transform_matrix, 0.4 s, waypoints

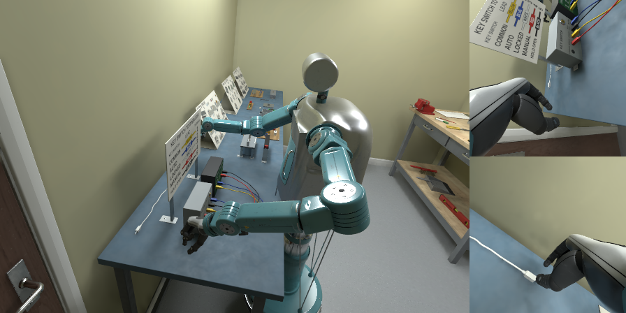R 670 -257 56, 8 17 -98, 100 -5 7, 10, tips 16 29 124, 15 65 125, 6 43 74. L 449 464 132, 36 24 -90, -66 75 -7, 9, tips 15 -29 124, 16 -65 125, 6 -43 74. Base. Camera 287 1014 770, 7 -88 -48, -99 -12 8
right matrix: 0.037 0.996 0.080 0.670 0.984 -0.050 0.169 -0.257 0.173 0.072 -0.982 0.056; gripper: 0.010; thumb: 0.016 0.029 0.124; index: 0.015 0.065 0.125; middle: 0.006 0.043 0.074
left matrix: -0.658 -0.661 0.361 0.449 -0.620 0.747 0.238 0.464 -0.427 -0.068 -0.902 0.132; gripper: 0.009; thumb: 0.015 -0.029 0.124; index: 0.016 -0.065 0.125; middle: 0.006 -0.043 0.074
base: 0.000 0.000 0.000

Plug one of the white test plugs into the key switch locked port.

right matrix: 0.037 0.996 0.080 0.671 0.984 -0.050 0.169 -0.242 0.172 0.072 -0.982 0.015; index: 0.015 0.064 0.125; middle: 0.006 0.044 0.074
left matrix: -0.658 -0.661 0.361 0.449 -0.620 0.748 0.238 0.464 -0.427 -0.068 -0.902 0.132; gripper: 0.010; thumb: 0.016 -0.029 0.124; index: 0.016 -0.064 0.125
